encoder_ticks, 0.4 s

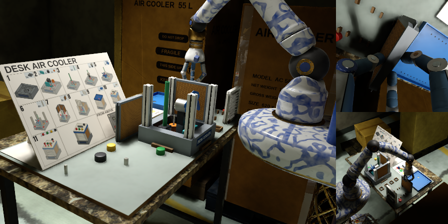R joints 4 37 -24 91 18 55 -35, 531 -181 148, 0 0 -100, 100 0 0, 31, tips 0 -22 147, 21 12 146, -20 12 146. Torso joints 539. Base. Camera -36 998 437, 48 -82 -32, -85 -52 6
2093,2474,1771,3088,2254,2676,1654,31,0,-22,147,21,12,146,-20,12,146,539,0,0,2048

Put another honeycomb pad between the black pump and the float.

2096,2483,1775,3093,2258,2662,1651,20,0,-19,146,15,9,146,-14,8,147,539,0,0,2048
